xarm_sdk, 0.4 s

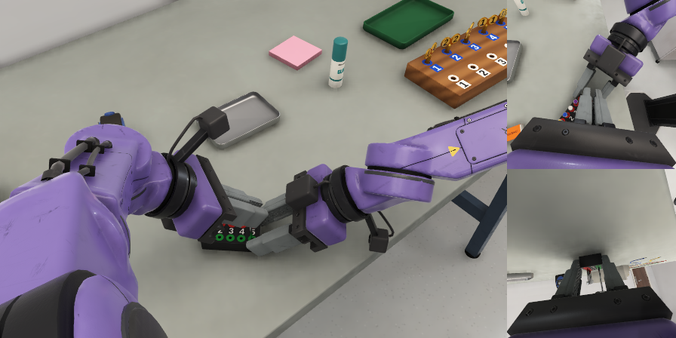R 582 -9 23, 46 62 -64, -80 60 0, 39. L 580 5 81, -11 -70 -71, -99 15 0, 7. Camera 258 190 574, 58 -34 -74, -53 -85 -2
right.set_servo_cartesian([582.4, -9.5, 23.1, -180.0, 50.4, -126.6])
right.set_gripper_position(352)
left.set_servo_cartesian([579.6, 5.1, 80.6, 179.9, -45.0, -98.5])
left.set_gripper_position(68)

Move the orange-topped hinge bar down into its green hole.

right.set_servo_cartesian([582.0, -9.4, 23.3, -179.9, 50.3, -126.6])
right.set_gripper_position(263)
left.set_servo_cartesian([579.3, 5.0, 69.1, 179.9, -44.9, -98.4])
left.set_gripper_position(45)
